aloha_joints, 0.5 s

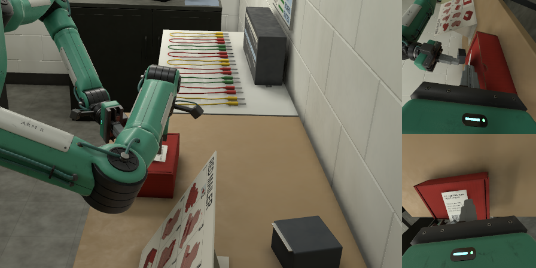R joints 67 4 -78 90 -109 86 -96, 504 154 120, -6 23 -97, -5 -97 -23, 0. L joints 54 80 -105 123 -132 -24 92, 416 234 99, 51 -83 -20, -11 17 -98, 0. Torso joints 708. Base. Camera 554 -1094 773, 4 90 -44, 100 -3 4
[0.936, 1.404, -1.836, 2.155, -2.296, -0.427, 1.608, 0.00, 1.163, 0.066, -1.363, 1.564, -1.895, 1.508, -1.672, 0.00, 0.708, 0.000, 0.000, 0.000]

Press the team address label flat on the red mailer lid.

[0.925, 1.396, -1.838, 2.143, -2.292, -0.437, 1.596, 0.00, 1.128, -0.002, -1.385, 1.473, -1.944, 1.464, -1.687, 0.00, 0.709, 0.000, 0.000, 0.000]
